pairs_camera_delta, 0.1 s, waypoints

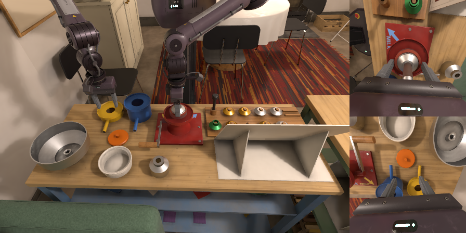R -280 -50 808, 5 71 71, -100 8 -1, 60. L 14 -41 839, 5 71 71, -4 71 -71, 76. Base. Camera 691, -4 -71 -70

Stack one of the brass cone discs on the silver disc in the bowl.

R: position x=+0 y=+0 z=+0 rotation rx=+0.0 ry=+0.4 rz=+0.0 | L: position x=+5 y=-8 z=-9 rotation rx=+0.2 ry=-0.1 rz=+0.2 | base forward=-1 left=+0 turn_left=+0.0
